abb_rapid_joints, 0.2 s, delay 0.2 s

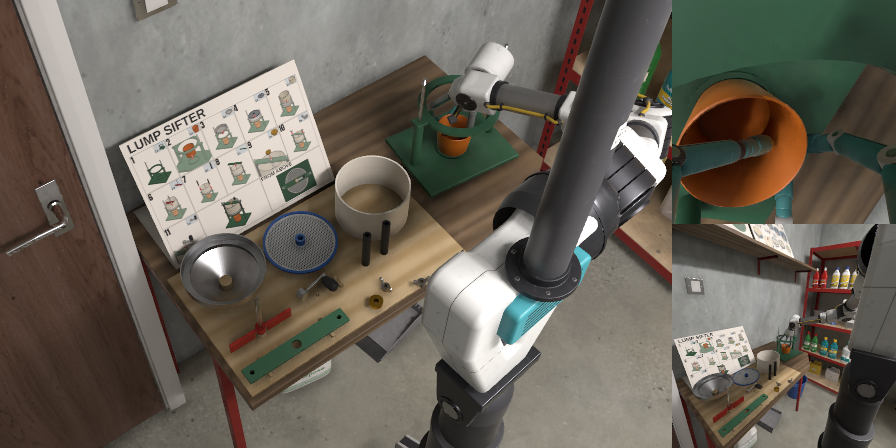R joints 19 58 -37 81 49 -53 29, 574 -570 61, 37 -8 -93, 90 -20 38, 22, tips 0 -17 200, 15 8 199, -15 9 200. Torso joints 517. Base. Camera -273 545 1543, 44 -40 -81, -67 -74 0
MoveAbsJ [18.6,57.6,-36.9,81.3,49.0,-52.7,29.2], vmax, fine, tool0;
g_MoveTo 21.8;
Set_thumb [0.0,-17.5,199.9];
Set_index [15.1,8.5,199.2];
Set_middle [-14.8,8.6,199.7];
Set_torso [517.2];
Set_base [0.0,0.0,0.0];

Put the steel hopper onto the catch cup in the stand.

MoveAbsJ [10.8,60.4,-34.6,86.8,39.8,-43.0,38.5], vmax, fine, tool0;
g_MoveTo 22.1;
Set_thumb [0.0,-18.0,199.1];
Set_index [15.6,9.2,198.9];
Set_middle [-14.7,8.6,199.7];
